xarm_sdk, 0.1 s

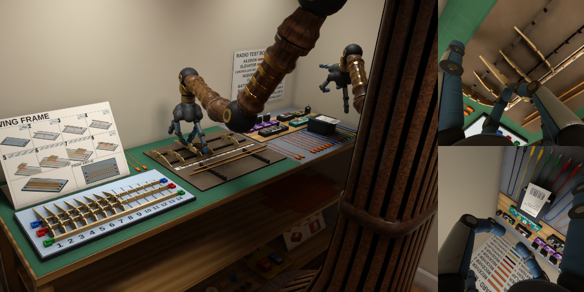R 519 -623 1008, 49 -42 -77, 42 88 -22, 37, tips 0 -29 163, 146 0 157, 0 28 163, -146 0 158. L 713 161 840, 0 0 -100, 0 -100 0, 0, tips 0 8 177, 127 0 172, 0 -8 178, -126 0 172. Base. Camera -478 1077 1483, 67 -62 -40, -66 -75 5
right.set_servo_cartesian([518.8, -622.8, 1007.6, -164.1, 37.2, 164.3])
right.set_gripper_position(161)
right.move_thumb(0.0, -28.7, 163.2)
right.move_index(146.1, -0.1, 157.3)
right.move_middle(0.1, 28.0, 163.2)
right.move_ring(-145.8, -0.1, 157.6)
left.set_servo_cartesian([712.8, 160.6, 839.8, -179.7, -0.2, -0.2])
left.set_gripper_position(0)
left.move_thumb(0.0, 8.2, 177.3)
left.move_index(126.9, 0.0, 172.0)
left.move_middle(0.3, -8.1, 177.9)
left.move_ring(-126.0, 0.2, 171.8)
base.move(0.0, 0.0, 0.0)

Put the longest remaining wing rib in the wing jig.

right.set_servo_cartesian([518.6, -622.7, 1007.7, -164.1, 37.2, 164.3])
right.set_gripper_position(162)
right.move_index(146.3, -0.1, 157.0)
right.move_middle(0.2, 28.1, 163.2)
right.move_ring(-145.8, -0.1, 157.7)
left.set_servo_cartesian([678.9, 160.6, 864.9, -179.7, 0.1, -0.2])
left.set_gripper_position(2)
left.move_thumb(0.0, -20.3, 155.0)
left.move_index(121.9, 0.0, 175.0)
left.move_middle(0.3, 33.8, 141.1)
left.move_ring(-117.0, 0.2, 175.8)
